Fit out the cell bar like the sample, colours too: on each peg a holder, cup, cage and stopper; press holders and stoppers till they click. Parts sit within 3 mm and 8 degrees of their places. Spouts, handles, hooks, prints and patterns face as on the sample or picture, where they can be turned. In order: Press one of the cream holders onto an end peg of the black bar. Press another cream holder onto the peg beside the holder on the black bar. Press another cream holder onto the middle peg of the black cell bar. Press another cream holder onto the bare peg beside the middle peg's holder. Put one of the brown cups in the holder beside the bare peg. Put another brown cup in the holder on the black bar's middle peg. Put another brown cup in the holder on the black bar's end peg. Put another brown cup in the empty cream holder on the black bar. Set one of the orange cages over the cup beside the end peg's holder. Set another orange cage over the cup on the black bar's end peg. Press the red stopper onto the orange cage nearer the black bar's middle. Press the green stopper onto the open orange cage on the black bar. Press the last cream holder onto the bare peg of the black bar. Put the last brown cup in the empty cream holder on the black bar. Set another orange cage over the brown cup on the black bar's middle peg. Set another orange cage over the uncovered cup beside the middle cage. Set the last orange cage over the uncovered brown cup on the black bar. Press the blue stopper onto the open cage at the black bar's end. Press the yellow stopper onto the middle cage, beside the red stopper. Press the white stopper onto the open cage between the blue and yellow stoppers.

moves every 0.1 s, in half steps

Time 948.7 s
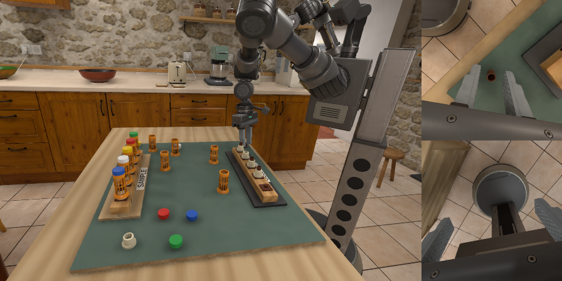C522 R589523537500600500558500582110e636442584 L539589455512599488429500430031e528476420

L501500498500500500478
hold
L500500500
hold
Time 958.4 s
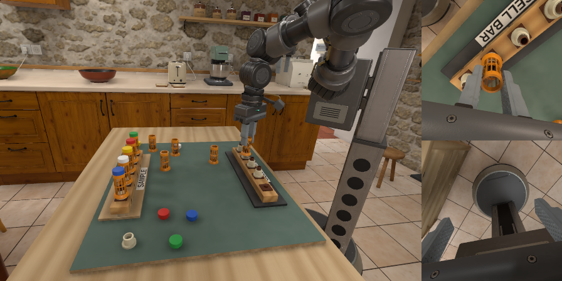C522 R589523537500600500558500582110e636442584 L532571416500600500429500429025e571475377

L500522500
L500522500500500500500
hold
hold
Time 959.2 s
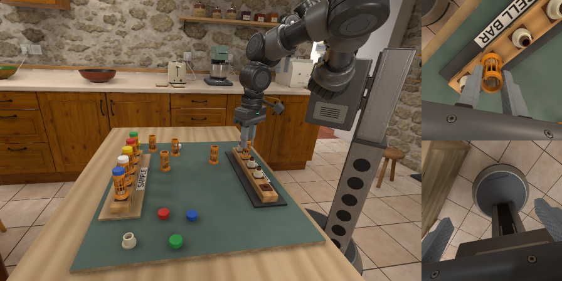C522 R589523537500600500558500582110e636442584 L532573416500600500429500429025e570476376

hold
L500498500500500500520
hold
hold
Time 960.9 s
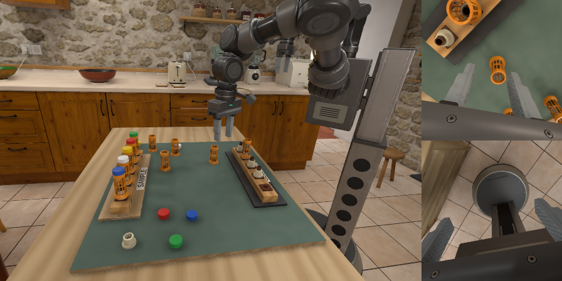C522 R588523537500600500558500582110e636442584 L510569420501600500429501429045e557475384

L457530506
L475522504
L489514502
L496506502
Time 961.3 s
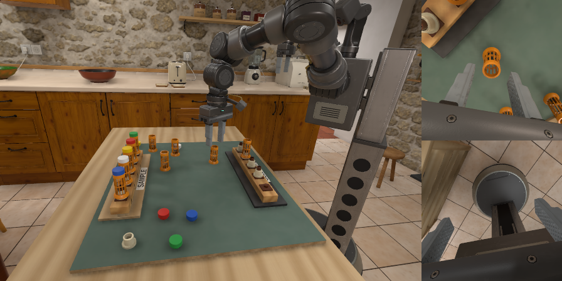C522 R589523537500600500558500582110e636442584 L505574420500600500429500429045e551479386

hold
hold
hold
hold
L500512500
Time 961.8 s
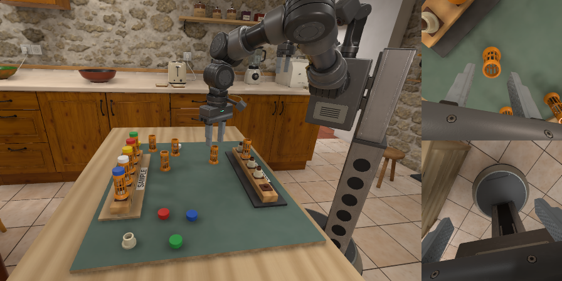C522 R589523537500600500558500582110e636442584 L505574420500600500429500429045e551479386

L500526500
L500534500
L500534500
L502526501
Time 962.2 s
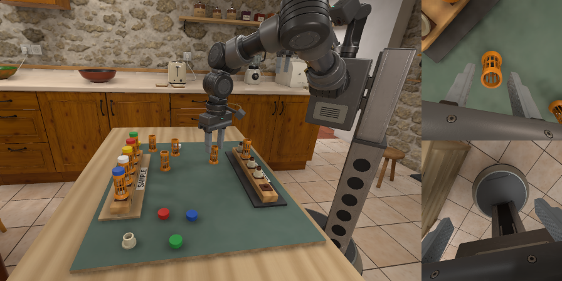C522 R589523537500600500558500582110e636442584 L505581420500600500429500429045e548484385

L502514501
L502506501
hold
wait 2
L500498500500500500477
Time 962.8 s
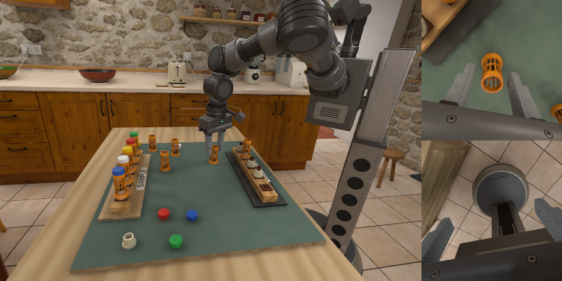C522 R589523537500600500558500582110e636442584 L505582421500600500429500429045e548485385

hold
hold
L500500500
hold
hold
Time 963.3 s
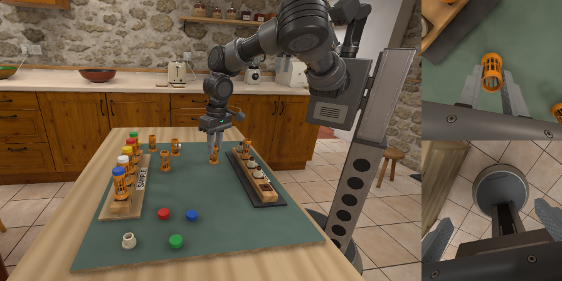C522 R589523537500600500558500582110e636442584 L505582420500600500429500429025e548485385

L502492501500500500496
L506480502e509480504
L520460507
L543442519
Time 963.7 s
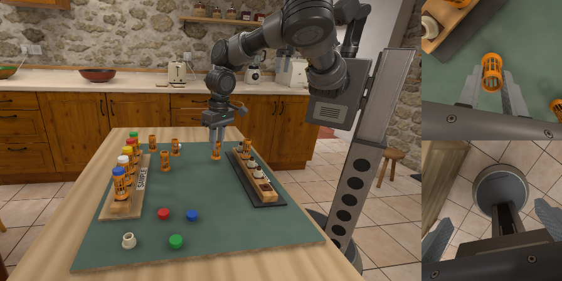C522 R589523537500600500558500582110e636442584 L508576422500600500429500429025e550481386

L563432528
L578432532
L578446532
L572466530
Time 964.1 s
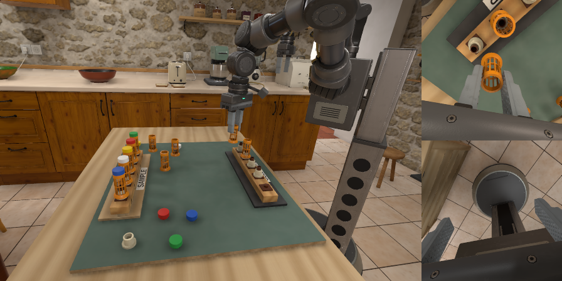C522 R589523537500600500558500582110e636442584 L521564427499600500429499429025e560472384

L554488521
L531506512
L513512507
hold
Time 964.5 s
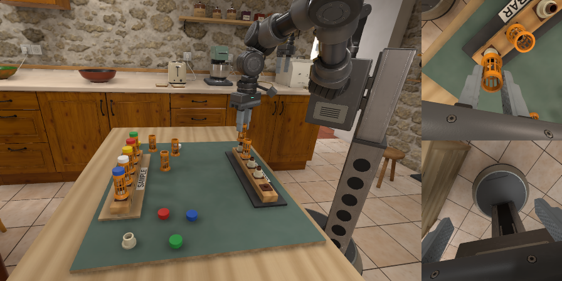C522 R589523537500600500558500582110e636442584 L529564431500600500429500429025e563471384

hold
hold
L502512501
L499526502
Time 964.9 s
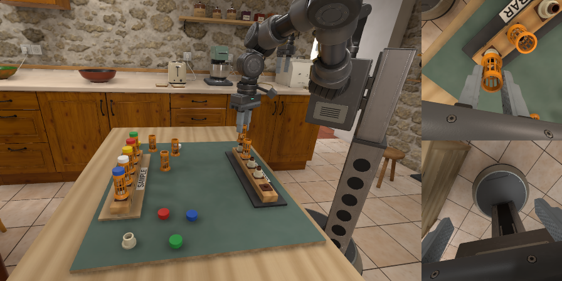C522 R589523537500600500558500582110e636442584 L529566431500600500429500429025e562471384

L499532502
L500528500
L500524500
L500522500
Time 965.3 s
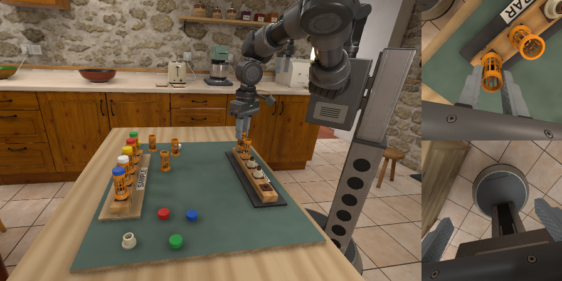C522 R589523537500600500558500582110e636442584 L529571431500600500429500429025e558475383

L500522500
L500520500
L500514500
hold
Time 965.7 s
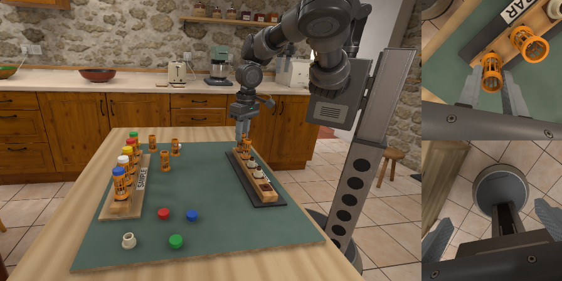C522 R589523537500600500558500582110e636442584 L529573431500600500429500429025e557477383

L500506500
L500502500
L500500500
hold
hold
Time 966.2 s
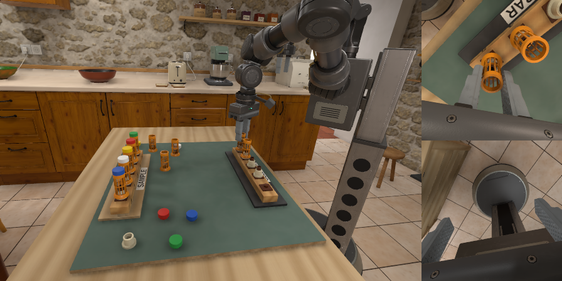C522 R589523537500600500558500582110e636442584 L529573431500600500429500429025e557477383

L500500500500500500520
hold
hold
hold
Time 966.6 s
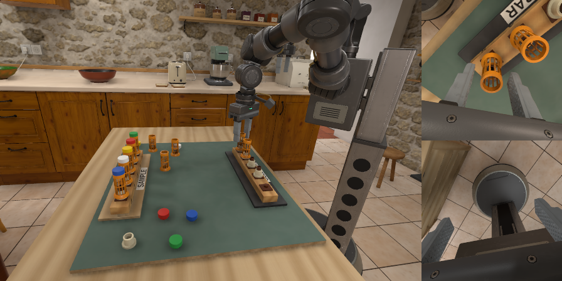C522 R589523537500600500558500582110e636442584 L529573431500600500429500429045e557477383

L500492500
L500478500
L497464493
L488454482
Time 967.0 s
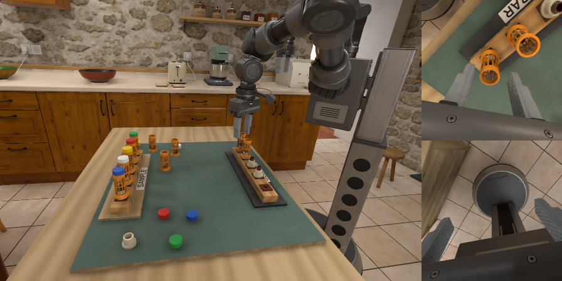C522 R589523537500600500558500582110e636442584 L528568430500600500429500429045e560474383

L472458460
L455476433
L441496414e518504488
L437510406e506508492
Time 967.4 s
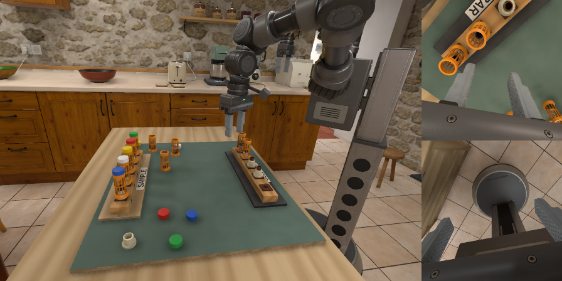C522 R589523537500600500558500582110e636443584 L518564415500600501429501429045e566473381

L436516405
L437520406
L437526406
L437530406
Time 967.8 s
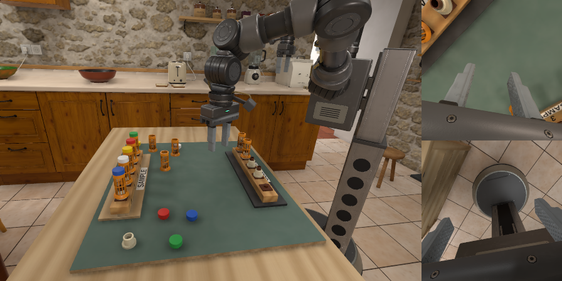C522 R589523537500600500558500582110e636443584 L505568395500600501429501429045e563476380

L436532407
L436532407
L438532408
L439534410
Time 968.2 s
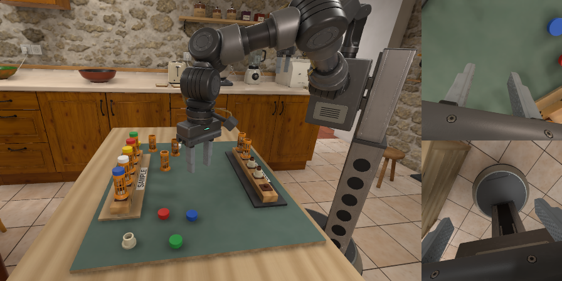C522 R589523537500600500558500582110e636443584 L492574376501600501429501429045e553483382

L441534411
L445532419
L449530427
L455530433
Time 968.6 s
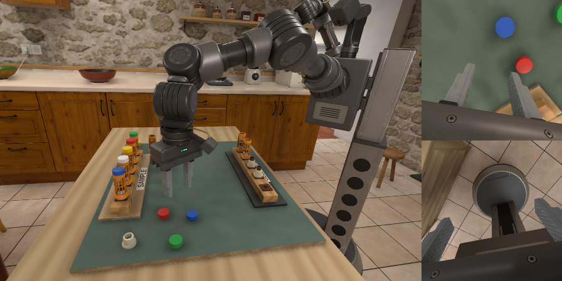C522 R589523537500600500558500582110e636443584 L481581359501600501429501429045e539494389

L458528438
L468520452e465550522
L479514470
L492506487
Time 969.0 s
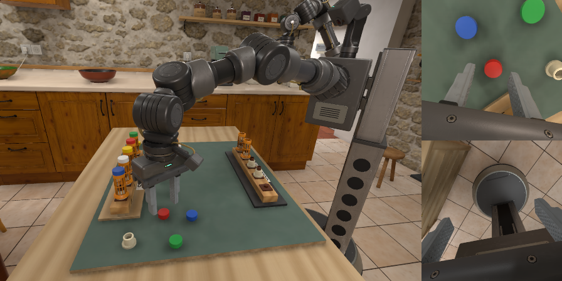C522 R589523537500600500558500582110e636442584 L476584351501600500429501430045e531504394

hold
hold
hold
L499512502
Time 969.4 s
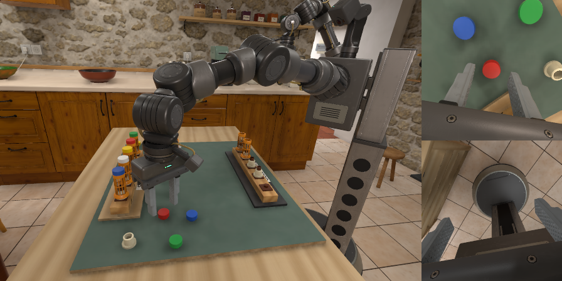C522 R589523537500600500558500582110e636442584 L475585350500600500429500429045e530505394

L499522502
L500522500
L500516500
L502508501
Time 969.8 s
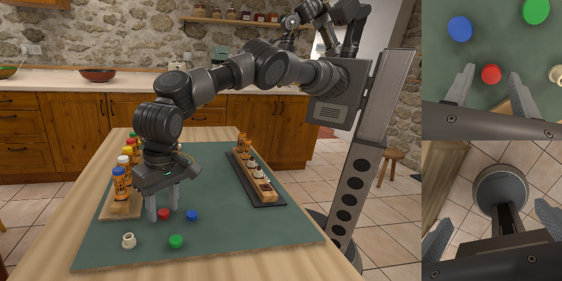C522 R589523537500600500558500582110e636442584 L475589351500600500429500429045e530507394

hold
hold
L500500500
hold
hold
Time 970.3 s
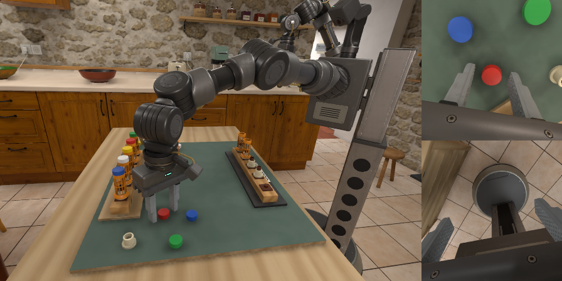C522 R589523537500600500558500582110e636442584 L475589351500600500429500429045e530507394

L500498500500500500460
L502498501500500500460
L502500501500500500460
L500500500
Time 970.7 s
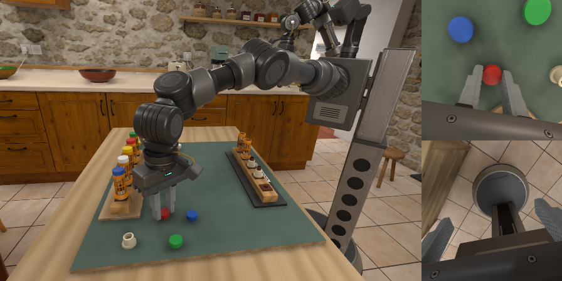C522 R589523537500600500558500582110e636442584 L475589351500600500429500429024e530507394

L500498500
L500486503
L505472506
L518456523
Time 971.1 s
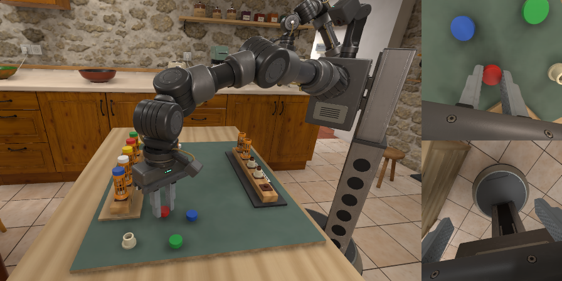C522 R589523537500600500558500582110e636442584 L476587351500600500429500429024e531505394

L532446541
L544448551
L552456557
L557464561e569434469
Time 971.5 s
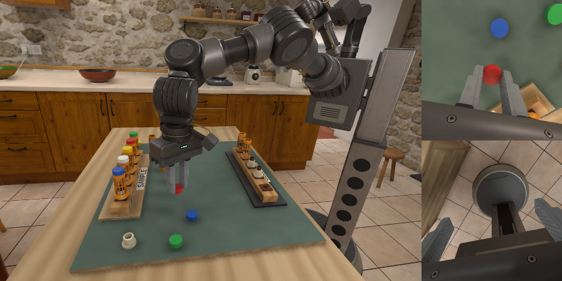C522 R589523537500600500558500582110e636443584 L483577361499600500429500429024e541490388

L563466570e573436471
L570466577
L572468581
L573472584
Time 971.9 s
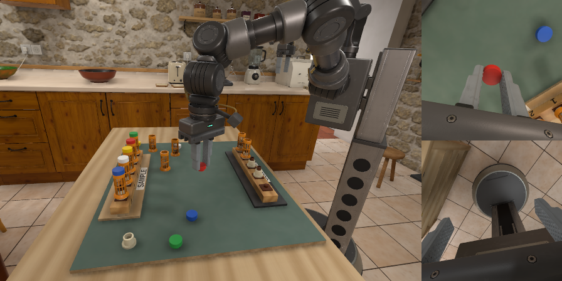C522 R589523537500600500558500582110e636442584 L497570376499600500429499429024e557479382

L573476584
L573478584
L573480584
L574480585e542476496
